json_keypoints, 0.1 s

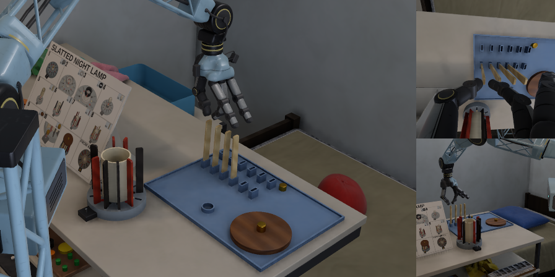R 824 -364 196, -6 -4 -100, -70 -71 7, 10, tips 0 -18 176, 30 119 162, 0 16 178, -30 125 157. Base. Camera -799 -397 1053, 86 2 -51, 5 -100 5
{"arm": {"points": [831.5, -359.2, 315.2, 834.8, -353.6, 194.4, 813.4, -375.1, 196.7], "thumb": [0.0, -18.0, 175.9], "index": [30.3, 118.6, 162.3], "middle": [0.0, 15.7, 178.1], "ring": [-30.3, 124.7, 156.9]}, "base": [0.0, 0.0, 0.000]}

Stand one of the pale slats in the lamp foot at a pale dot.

{"arm": {"points": [830.8, -358.3, 315.8, 834.9, -353.2, 195.1, 813.6, -374.6, 197.2], "thumb": [0.0, -18.4, 175.2], "index": [30.3, 124.3, 156.6], "middle": [0.0, 16.3, 177.4], "ring": [-30.3, 124.6, 157.0]}, "base": [0.1, 0.0, 0.000]}
